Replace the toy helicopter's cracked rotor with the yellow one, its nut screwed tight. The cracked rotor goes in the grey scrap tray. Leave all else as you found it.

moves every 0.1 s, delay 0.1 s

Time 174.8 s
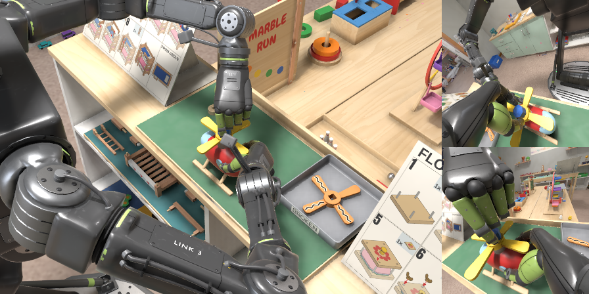C547 R507729455448568552570500571044t516518624i522577625m505576625r488571621l472588610e515672342 L502708462500600501487499599020t514478625i515430626m507455564r490457556l478458551e436663520

L499500501499450500500m500500506r500502507l500501504e472490522
L500499500499456499500t500499500m500500506r500500504l500501503
Rt497534490 L499499500499459499500m500500505e486496509
L499500500499459500500m500501504r500500502l500500502e490514503
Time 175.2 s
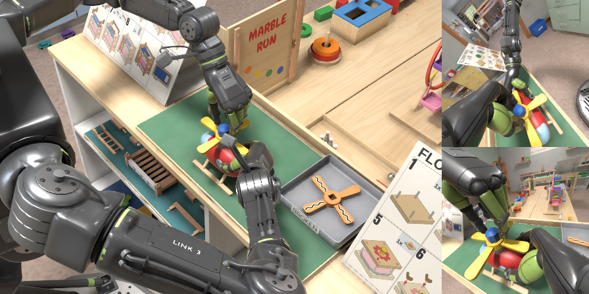C547 R507729455448568552570500571044t516518624i522577625m505576625r488571621l472588610e515672342 L502708462500600500428500569021t515478625i515428626m507456572r490459562l478461556e427659527

L499500500500459500500m500500502l500500502e496529496
L500499500500470500500r500500502e500526494
L500499500500486500500r500500502l500500502
Lm500500501
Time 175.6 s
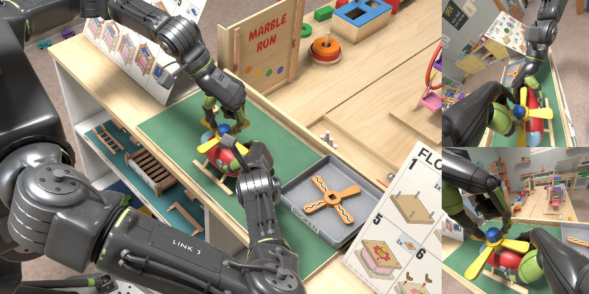C547 R507729455448568552570500571044t516518624i522577625m505576625r488571621l472588610e515672342 L502708463501600500406501533020t515478625i515428626m507456574r490459565l478461558e426668525

Lr500501501
Lr500501501l501500501
L499499500
Lt500496500i500503500
Lt500493500i500505500
L499500499500501500500i500505500
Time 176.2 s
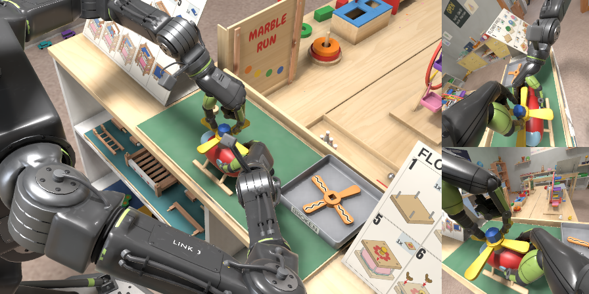C547 R507729455448568552570500571044t516518624i522577625m505576625r488571621l472588610e515672342 L502708463500600500406500533016t515475625i515430626m507457574r490460566l479461559e426668525

Lt500494500i500506500
Lt500500499i500506500
L499499500t501496499i500503499
Lt502480494i502517494m500500498r500500498l500500499
Lt504465486i505531486m500500497r500500497l500500497
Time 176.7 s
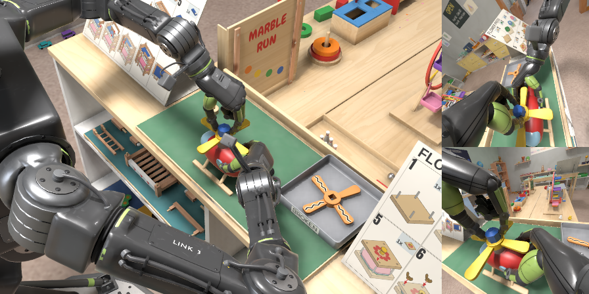C547 R507729455448568552570500571044t516518624i522577625m505576625r488571621l472588610e515672342 L502708462500600500406500534012t515473625i515435625m507456574r490460566l479461559e426668525

L499499500500501500500t506457480i508538480
L499498500500511499500t505459480m500500497r500500497
L500497499500524499500t506460481m500500497r500500497l501499498
L500497499499528499500m500500497l501499498
